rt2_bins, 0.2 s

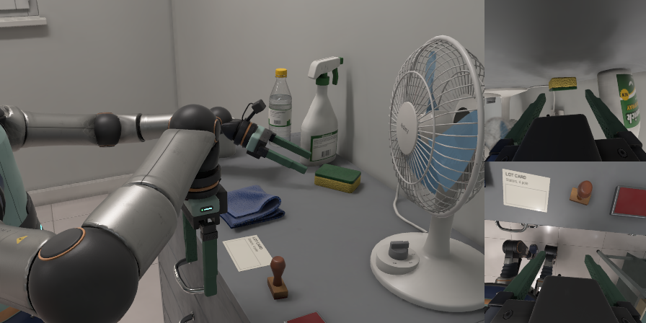R 365 -250 65, -1 0 -100, 1 -100 0, 80. L 734 82 47, 75 -54 -39, 59 81 -1, 80. Camera 193 -833 513, 35 84 -40, 92 -39 -1

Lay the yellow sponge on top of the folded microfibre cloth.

0 128 128 128 128 128 128 1 134 122 122 128 128 125 0
